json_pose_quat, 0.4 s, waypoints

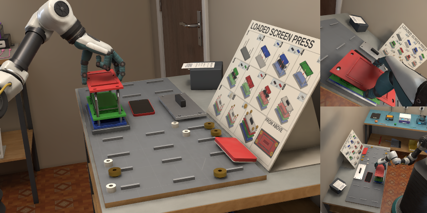R 376 -342 998, 1 0 -100, 76 -65 0, 84, tips 15 -2 125, 24 97 126, 6 96 125, -10 43 56, -22 41 51. Base. Camera -539 -1249 1327, 75 58 -32, 59 -80 -7
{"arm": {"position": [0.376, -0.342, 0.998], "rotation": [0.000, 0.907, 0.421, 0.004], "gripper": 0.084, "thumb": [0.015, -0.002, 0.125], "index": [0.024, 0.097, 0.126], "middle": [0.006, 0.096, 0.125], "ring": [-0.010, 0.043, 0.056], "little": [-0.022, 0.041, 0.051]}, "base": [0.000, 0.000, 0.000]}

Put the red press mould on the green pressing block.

{"arm": {"position": [0.376, -0.342, 0.990], "rotation": [-0.001, 0.909, 0.418, 0.005], "gripper": 0.070, "thumb": [0.017, 0.034, 0.124], "index": [0.023, 0.079, 0.128], "middle": [0.006, 0.077, 0.124], "ring": [-0.011, 0.042, 0.056], "little": [-0.021, 0.041, 0.051]}}
